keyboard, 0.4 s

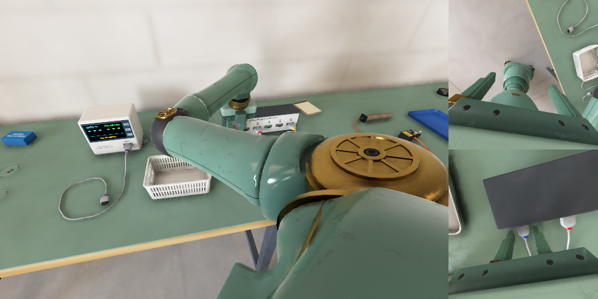R 40 441 610, -4 99 17, 98 0 20, 37. L -273 160 68, 0 100 0, 51 0 86, 110. Camera 492, 0 66 75, 100 0 0

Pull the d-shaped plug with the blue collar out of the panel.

R> a1 f11 w5
